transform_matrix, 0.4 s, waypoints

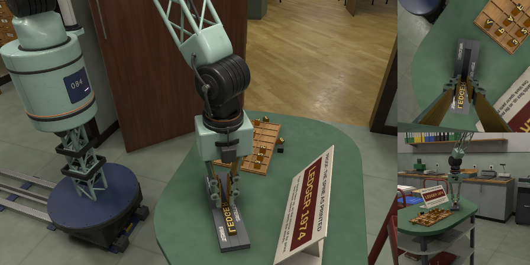R 875 -331 51, 0 0 -100, 86 50 0, 19. Camera 1049 -858 647, -33 75 -57, 93 37 -6
matrix: -0.504 0.864 0.002 0.875 0.864 0.504 -0.002 -0.331 -0.003 0.001 -1.000 0.051; gripper: 0.019

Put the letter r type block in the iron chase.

matrix: -0.504 0.864 0.000 0.875 0.864 0.504 -0.003 -0.332 -0.003 -0.001 -1.000 0.048; gripper: 0.030
